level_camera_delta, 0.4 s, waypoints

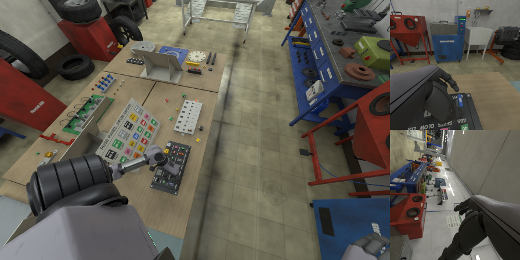R 507 493 -138, 95 30 -3, 19 -52 84, 96, tips 15 -12 123, 26 105 124, 5 106 125, -16 106 122, -40 102 103. L -143 845 111, -13 82 -56, -99 -8 11, 22, tips 14 -21 124, 23 -71 125, 5 -44 67, -11 -40 61, -27 -38 56. Base. Camera 1763, 0 87 49, 100 0 0

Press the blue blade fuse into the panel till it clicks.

R500500500t500500500r500500500 L512488496531500493499t501500500i500499500m500501506r500500504l500501504
